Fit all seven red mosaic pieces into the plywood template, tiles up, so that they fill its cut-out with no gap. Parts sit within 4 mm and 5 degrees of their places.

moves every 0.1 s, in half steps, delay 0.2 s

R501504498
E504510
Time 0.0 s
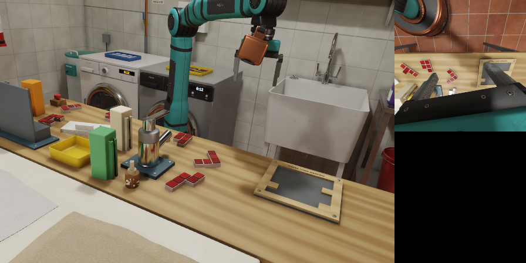C523 R549552478500600500597500476110

E514535
E528570
E541602
E547618
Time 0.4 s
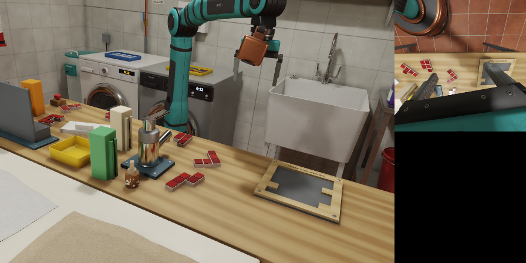C523 R548552478500600500597500476110

E546614
E536590
hold
hold
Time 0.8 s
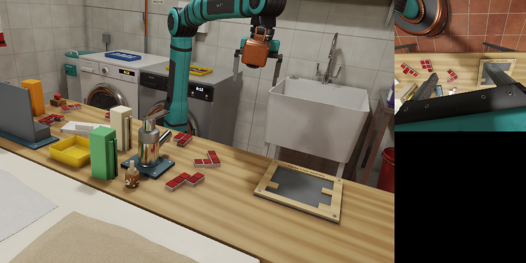C523 R548552478500600500597500476110

hold
hold
hold
hold
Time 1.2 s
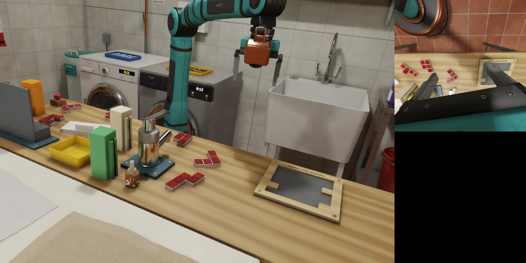C523 R548552478500600500597500476110

hold
R487522481496494501487
R470544464490488502500
R454568445486482503500
R443578437482478504500
R440584432480476504500
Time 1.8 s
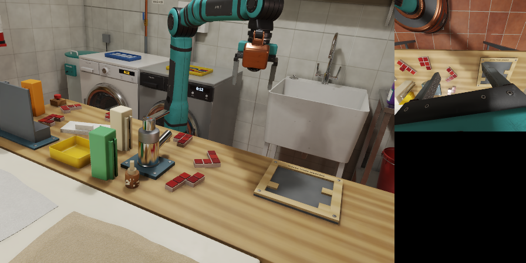C523 R544558474499600496598500481097

R436586431478476503500
R437588431478476503500
R438588429478474500500
R438588429478474499500
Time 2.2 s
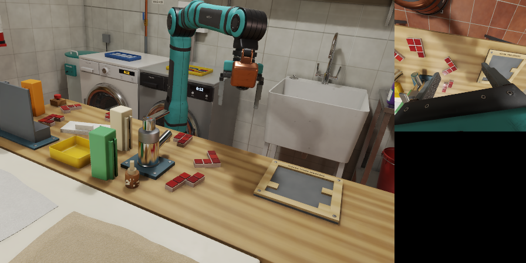C523 R532574461499598483600500497097

R439586429478474500500
R440584432478476499500
R444582436480478499500
R455572449484482498500
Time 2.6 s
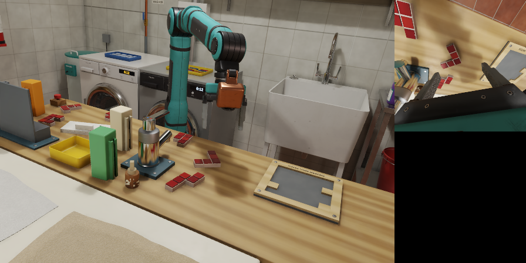C523 R523586451503596472599500511097

R469560463488488498500
R485538479
hold
R501508496
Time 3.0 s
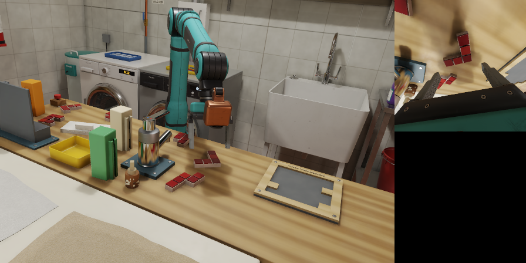C523 R516597444507594465598500519097

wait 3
R503504496
R503506494
hold
R503506494
hold
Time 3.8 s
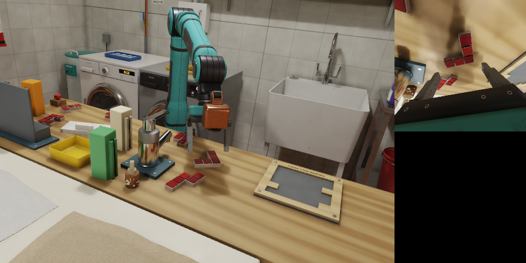C523 R516598443507593465598500519097

hold
hold
R500522500500498500500
R500542500
R500552500
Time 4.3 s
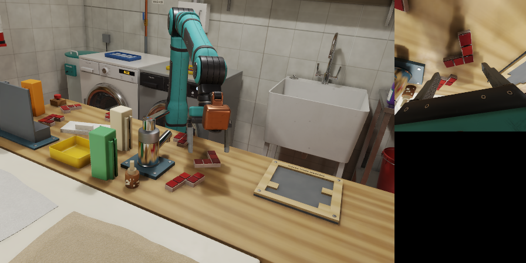C523 R517598443507593465598500519097

R500548500
R500530498
hold
hold
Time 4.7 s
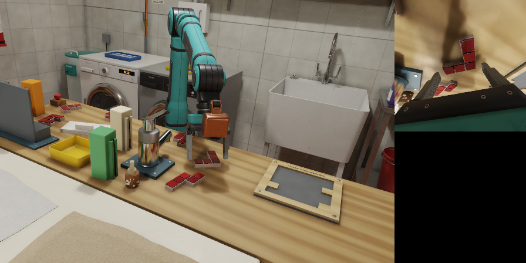C523 R516605443507593465598500520097

R500504498500500502460
R502504498500500502460
R502504498500500500460
R502504498500500500460
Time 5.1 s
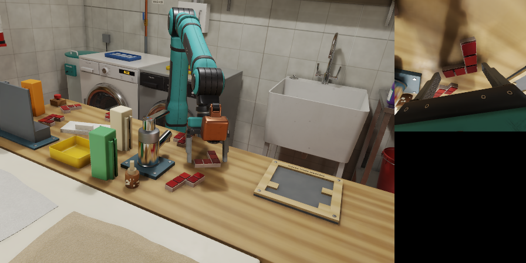C523 R516606443507593465598500520077

R501504496500500500490
R501504496500500500490
R501504496502500500490
hold
hold
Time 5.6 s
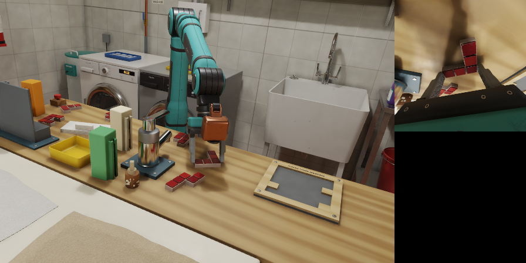C523 R516606443507593465598500520077

R502504498500500500500
hold
hold
hold
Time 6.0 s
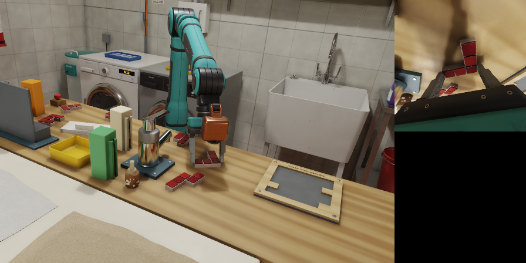C523 R516606443507593465598500520077

R500480498
R503460496
R509448494500508500500
R517458487500518500500
R528476481500532500500
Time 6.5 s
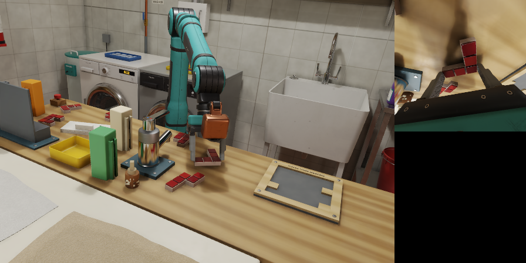C523 R516602443507593465598500520077

R534490477500540500500
R539500474500546500500
R539504474500546500500
R539504473500546500500
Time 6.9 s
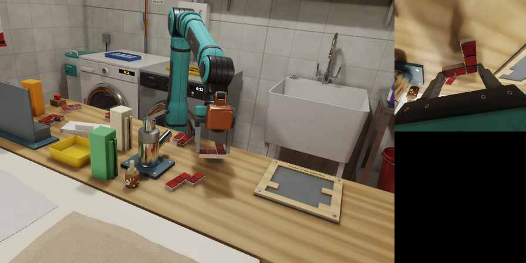C523 R521597441500593464600500501077

R540502474500546500500
R541502475500546500500
R540504476500546500500
R540504475500546500500
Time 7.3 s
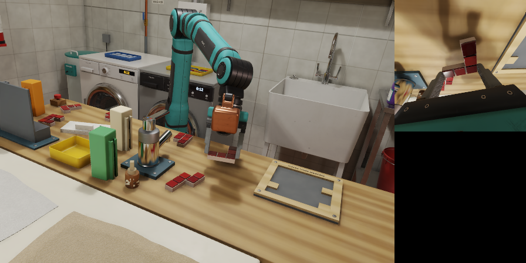C523 R527597437491593465597500474077

R540504476500546500500
R542502476501546502500
R542502477501546502500
R540502477500546500500
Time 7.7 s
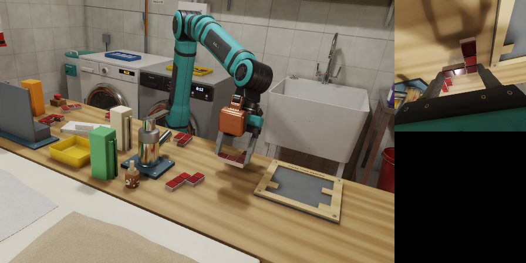C523 R534597433482593469586500448077

R540504477500548500500
R540504476500548500500
R542504477500546500500
R544504477500546500500
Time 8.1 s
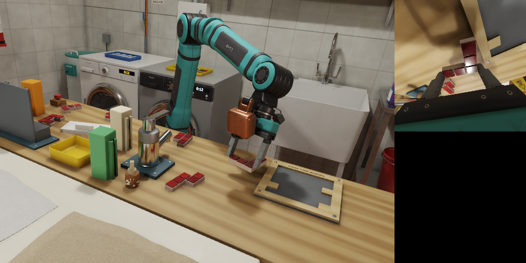C523 R541596429473593475568500426077

R541502478500546500500
R541502477502546501500
R542504477502546501500
R543504478502546501500
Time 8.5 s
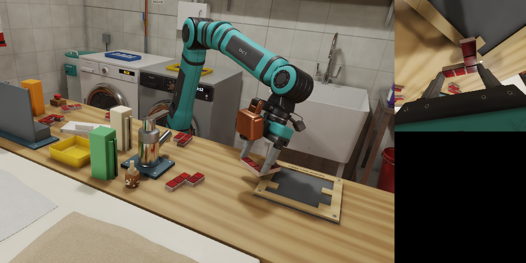C523 R548596426468593483545500411077

R543504478500546500500
R542504477500546500500
R544504477500546500500
R544504478500548500500
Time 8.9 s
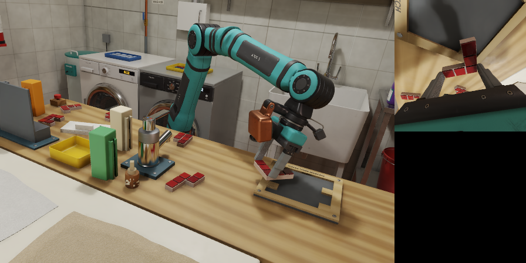C523 R556596422464593494515500401077

R546504478500548500500
R544504479500546500500
R545504479500546500500
R543504478502546500500
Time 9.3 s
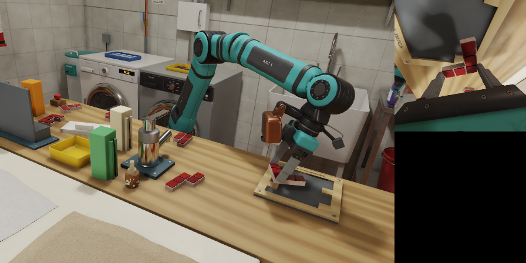C523 R562596419464593503490499400077

R543504479502544500500
R536514482502536499500
R527524486500524500500
R514524492500514500500
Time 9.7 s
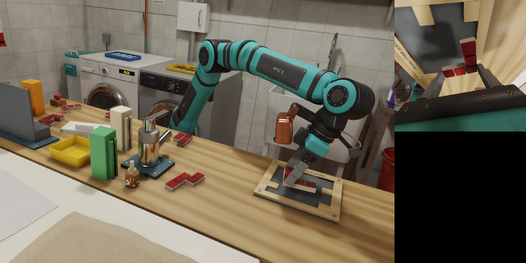C523 R570596416466593514462500408077

R506516495
hold
hold
R501508497499500498500
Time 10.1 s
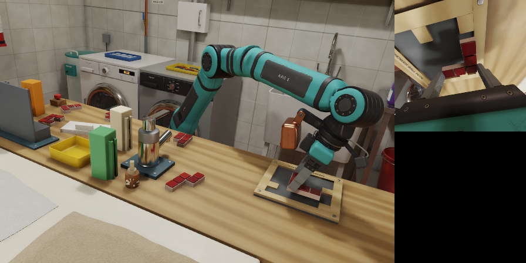C523 R572599415467593516456500410077

R501512497
R501518497
R503522496
R503526496
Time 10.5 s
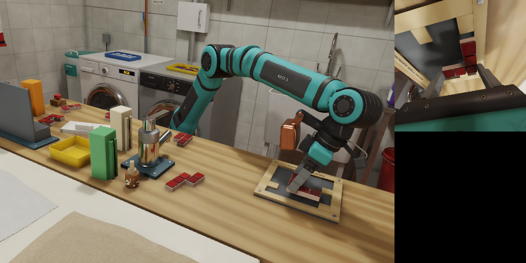C523 R572600415468594516456500410077

R503528496
R502522495
R502516490
R502510490
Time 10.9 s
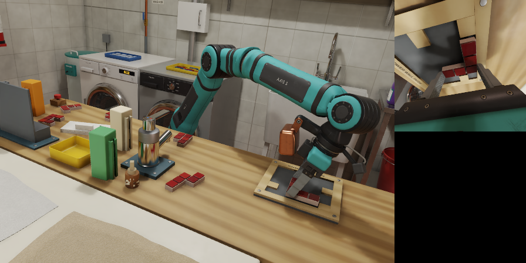C523 R572604415468593516456500410077

R501510493
hold
hold
hold
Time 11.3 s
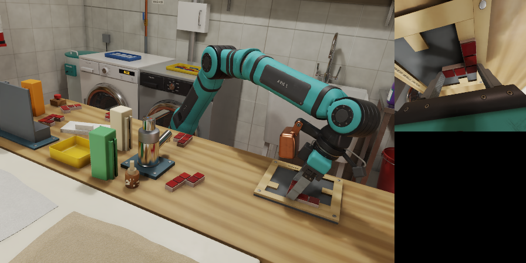C523 R572605414468594516456500410077

R501506497500500500510
R501506497500500500509
hold
hold
hold
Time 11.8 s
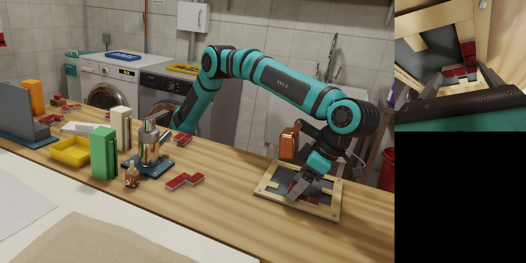C523 R572605414468594516456500410086

hold
R503476496
R500452500
R483438515501496502500
R459448534501492502500
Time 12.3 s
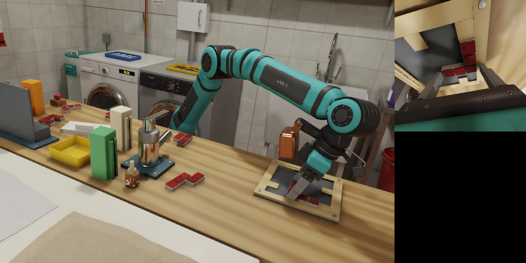C523 R572600414468594516456500410086

R428462557502488504500
R407472575502484504484
R396480586502482505500
R392482589502480506500
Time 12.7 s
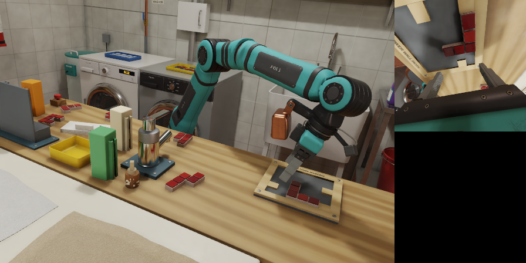C523 R562593422466593514461500408076

R392484588502480506500
R393484588502480506500
R394484588502480506500
R391482587502480506500
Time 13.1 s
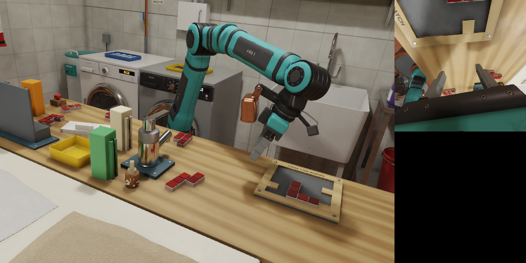C523 R543590438462592511473500404070

R389482585501482506500
R389482582501482506500
R387482580501482508500
R387482579501480508500
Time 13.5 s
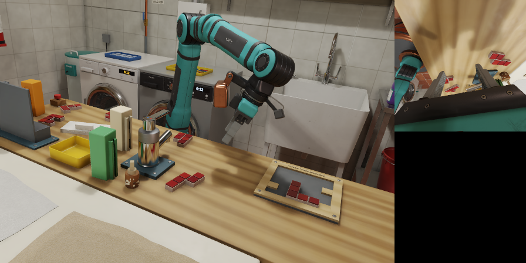C523 R524586453458591507484500401070

R385482578501480506500
R385484576501480506500
R383488575500480506500
R383492575500480508500
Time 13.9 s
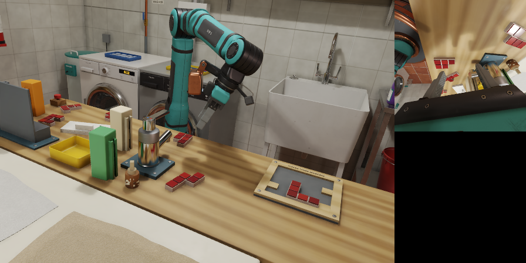C523 R504583467455589502496500400070

R381498571500480506500
R379502570500480506500
R379510566500480506500
R377514564499480508500
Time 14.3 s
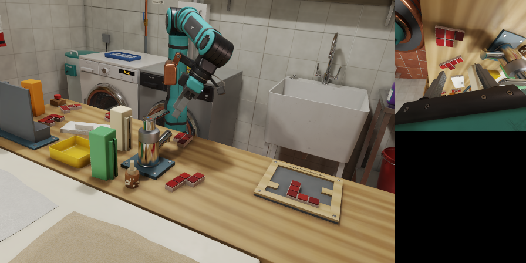C523 R483581480452588496508500400070

R376516563499482508500
R376516561499482508500
R378518560499482506500
R378518562499480506500
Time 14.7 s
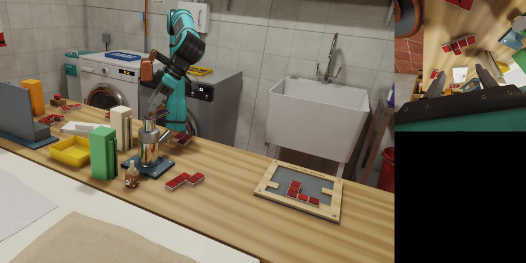C523 R461584491450586490519500402070

R375518562499480506500
R377518561498480508500
R379518557498480508500
R382516552498482508500
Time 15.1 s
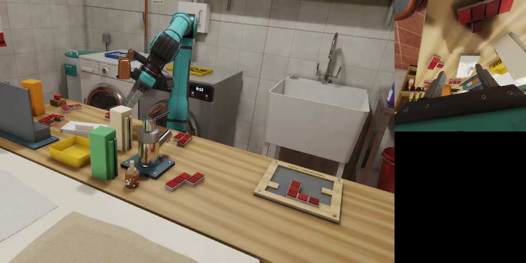C523 R440586502449585484531500405070

R383516547498482506500
R386516545498484506500
R386516543498484506500
R387514541498484505500
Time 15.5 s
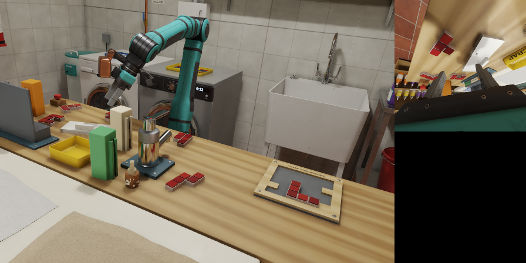C523 R417590513449583476542500409070

R385514540497484505500
R383516539497484505500
R381518542496484507500
R378518542496482507500
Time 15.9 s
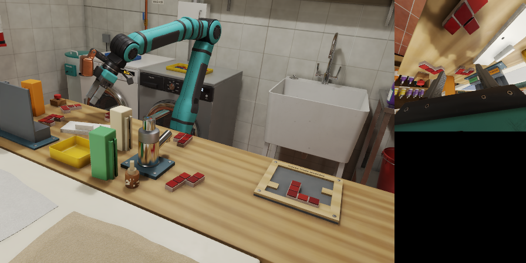C523 R400592519450581471550500414070

R377518544499482506500
R395522536498486506500
R421526525499490504500
R456520512
